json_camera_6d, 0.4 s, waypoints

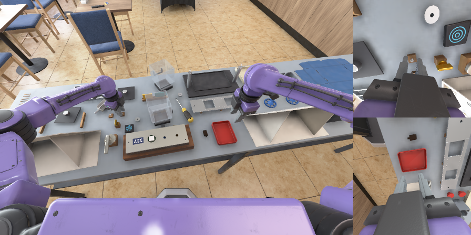R 254 -8 594, 0 54 84, -19 -83 53, 34. L -320 -34 792, -1 54 84, -23 82 -52, 24. Base. Head 0 57. Camera 682, 0 -54 -84
{"right": {"position": [0.254, -0.008, 0.594], "rotation": [-0.983, 0.158, -0.098, -0.186, -0.827, 0.531], "gripper": 0.034}, "left": {"position": [-0.320, -0.034, 0.792], "rotation": [0.974, 0.193, -0.117, -0.226, 0.821, -0.525], "gripper": 0.024}, "base": [0.000, 0.000, 0.000], "head": [-0.001, 1.001]}

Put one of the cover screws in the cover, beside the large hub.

{"right": {"position": [0.254, -0.008, 0.595], "rotation": [-0.983, 0.158, -0.098, -0.186, -0.827, 0.531], "gripper": 0.034}, "left": {"position": [-0.320, -0.030, 0.798], "rotation": [0.974, 0.193, -0.117, -0.226, 0.821, -0.525], "gripper": 0.000}, "base": [0.000, 0.000, 0.000], "head": [0.000, 0.999]}
